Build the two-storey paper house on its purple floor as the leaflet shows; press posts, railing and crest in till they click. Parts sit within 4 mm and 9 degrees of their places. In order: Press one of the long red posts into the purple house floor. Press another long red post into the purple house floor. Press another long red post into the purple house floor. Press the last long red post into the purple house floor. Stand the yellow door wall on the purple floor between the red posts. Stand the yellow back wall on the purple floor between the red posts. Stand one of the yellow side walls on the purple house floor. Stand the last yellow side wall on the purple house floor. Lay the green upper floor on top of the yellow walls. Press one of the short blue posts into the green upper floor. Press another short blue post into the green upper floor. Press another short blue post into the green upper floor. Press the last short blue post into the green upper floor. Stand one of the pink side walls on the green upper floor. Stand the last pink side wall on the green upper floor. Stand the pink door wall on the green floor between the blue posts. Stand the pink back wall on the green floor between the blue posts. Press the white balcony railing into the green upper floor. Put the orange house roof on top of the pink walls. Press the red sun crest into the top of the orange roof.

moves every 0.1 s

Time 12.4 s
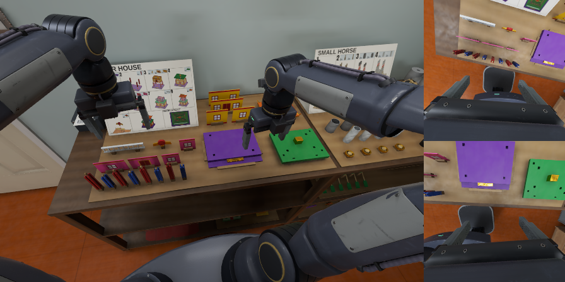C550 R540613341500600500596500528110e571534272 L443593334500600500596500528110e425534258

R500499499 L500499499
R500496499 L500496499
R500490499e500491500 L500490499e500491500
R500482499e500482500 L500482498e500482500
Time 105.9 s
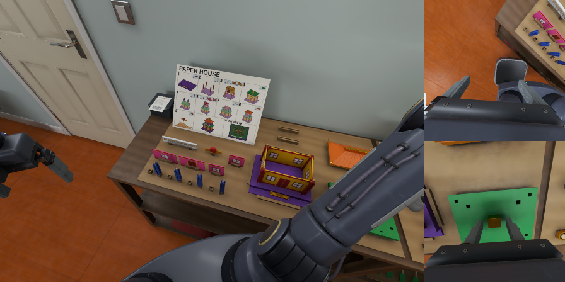C550 R637667313500600500596500471052e588549297 L409593295500600500596500529110e418536218

R499511499
hold
R500501499
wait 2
R499499499500500500460
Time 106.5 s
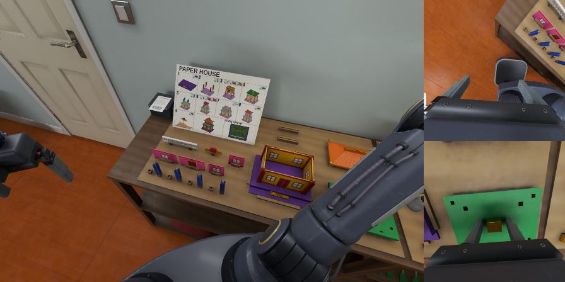C550 R636670313500600500596500471052e589551298 L409593295500600500596500529110e418536218

R499499499500500500460
R500499500500500500460
R500499500501500500460
R500499499501500500464
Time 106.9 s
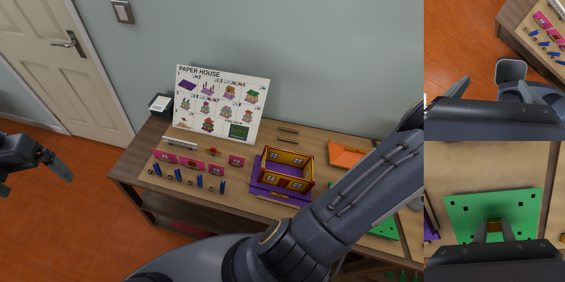C550 R637670313500600500596500471029e589551298 L409593295500600500596500529110e418536218

R499500499
R499496499
R499487499500500500500
R498475501
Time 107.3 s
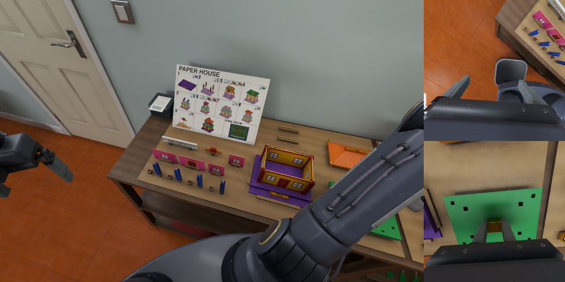C550 R636667313500600500596500471029e588550297 L409593295500600500596500529110e418536218

R494465503
R487459506
R480457510
R474458514
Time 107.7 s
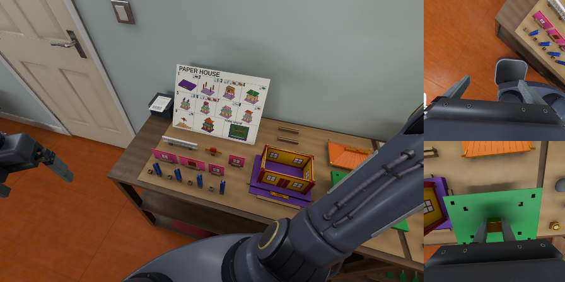C550 R630650317500600500596500471029e579541290 L409593295500600500596500529110e418536218

R469462518
R465466520
R462470521
R461475521
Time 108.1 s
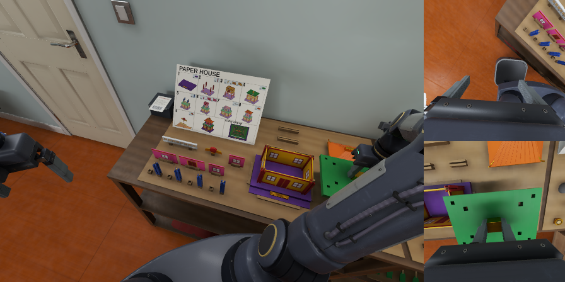C550 R616636325500600500596500471029e572535279 L409593295500600500596500529110e418536218

R459479523
R457484525
R456491525
R458499524
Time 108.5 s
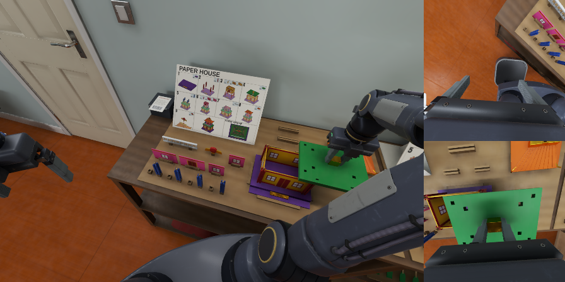C550 R598631336500600500596500471029e570534274 L409593295500600500596500529110e418536218

R466508520
R475514514
R487516507
R495512502
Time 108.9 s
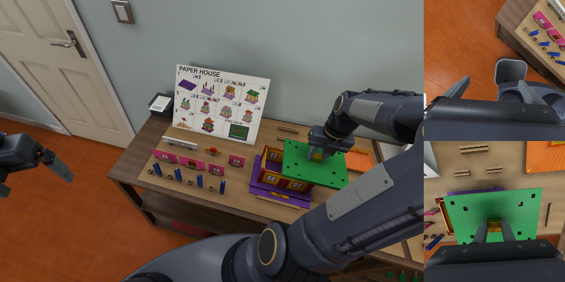C550 R589637341500600500596500471029e571534278 L409593295500600500596500529110e418536218

hold
hold
hold
R494499501
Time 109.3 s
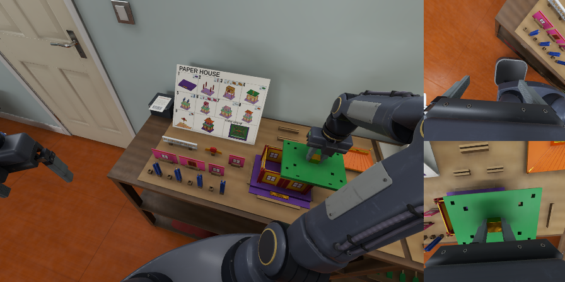C550 R589638341500600500596500471029e571535279 L409593295500600500596500529110e418536218

R486499504
R477499506
R471500508
R471500508
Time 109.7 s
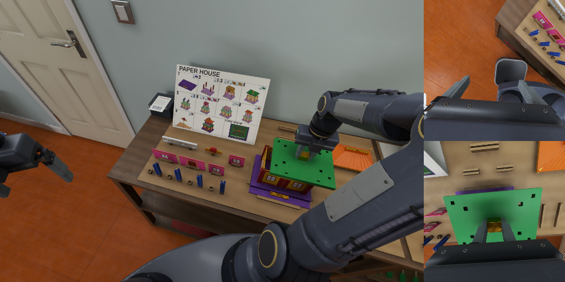C550 R580638344500600500596500471029e570535280 L409593295500600500596500529110e418536218

R476501506
R483502504
R489504502
R495507501
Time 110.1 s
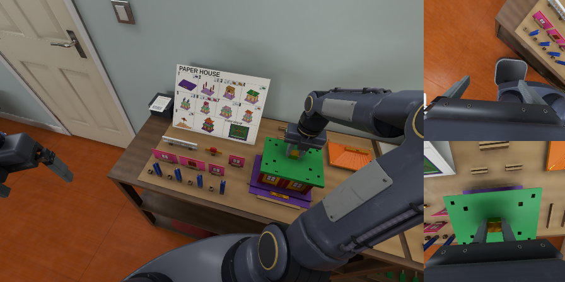C550 R572639346500600500596500471029e570535282 L409593295500600500596500529110e418536218

R498510500
R500511499
R501510499
R501508499
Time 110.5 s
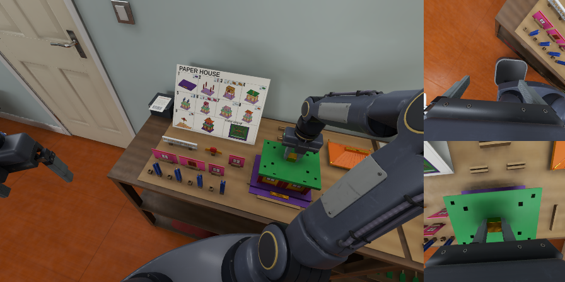C550 R572644346500600500596500471029e570536285 L409593295500600500596500529110e418536218

R500507499
R500504499
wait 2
R500499499
hold
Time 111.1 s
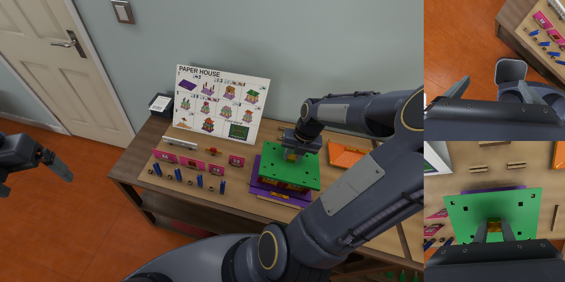C550 R572645346500600500596500471029e570536286 L409593295500600500596500529110e418536218

hold
hold
R500500499500500500513
hold
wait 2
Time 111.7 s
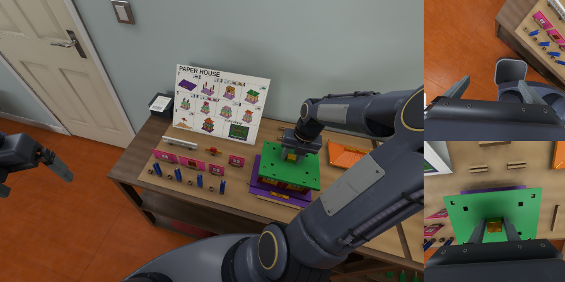C550 R572645346500600500596500471042e570536286 L409593295500600500596500529110e418536218

hold
hold
R500496499
R500488499
R500477499
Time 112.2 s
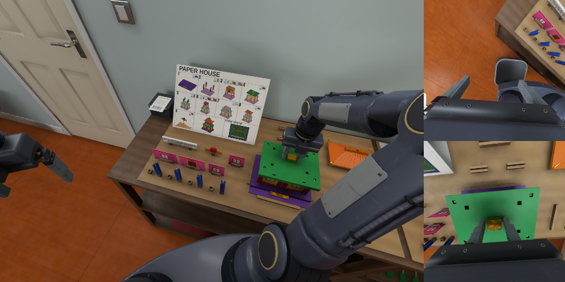C550 R572642346500600500596500471042e570536285 L409593295500600500596500529110e418536218

R500464500
R496456499500497500500
R487457495500491500500
R479466493500485500500
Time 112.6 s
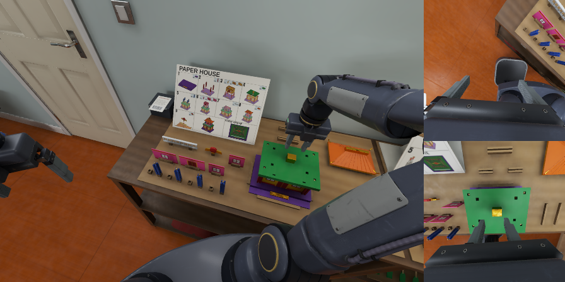C550 R569625345500600501598500479042e570534275 L409593295500600500596500529110e418536218

R475479492500482500500
R473490492500480500500
R473498491499479500500
R474501492499480500500
